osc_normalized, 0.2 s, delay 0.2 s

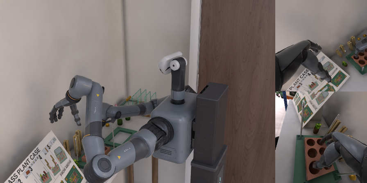R 469 99 51, -20 11 -97, 51 86 0, 49, tips 16 1 124, 28 90 125, 6 44 70, -13 41 62. L 449 300 332, 0 0 -100, -100 0 0, 96, tips 17 13 122, 29 -106 123, 6 -107 125, -18 -107 121. Camera -452 1290 1015, 44 -81 -39, -88 -47 -3

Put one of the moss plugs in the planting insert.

[-0.001, -0.002, 0.047, 0.000, 0.000, 0.000, -0.02, 0.000, 0.000, 0.000, 0.000, 0.000, 0.000, 0.000, 0.000, 0.000, 0.000, 0.000, 0.000, 0.000, 0.000, 0.000, 0.000, 0.000, 0.000, -1.00, 0.000, 0.000, 0.000, 0.000, 0.000, 0.000, 0.000, 0.000, 0.000, 0.000, 0.000, 0.000]
